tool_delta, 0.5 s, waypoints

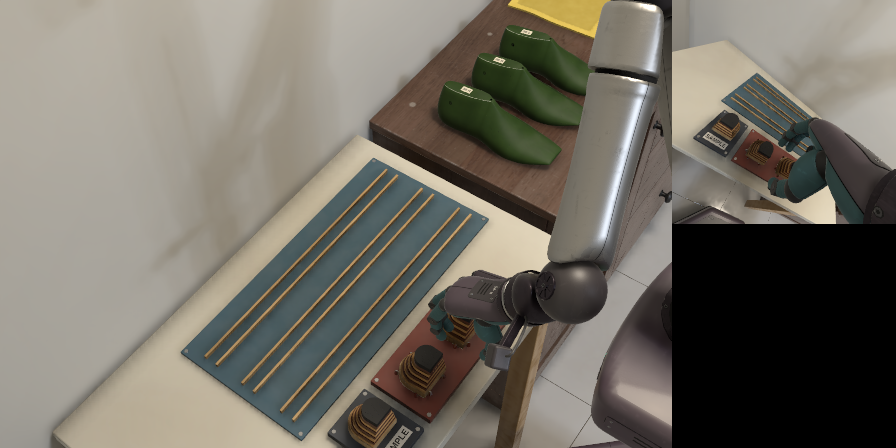R 109 1036 614, -1 100 1, -79 -2 62, 48, tips 15 15 124, 24 79 125, 6 79 125, -10 40 66, -22 39 60. Base. Camera 1211, -5 78 62, 100 6 0

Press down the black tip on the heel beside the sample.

done
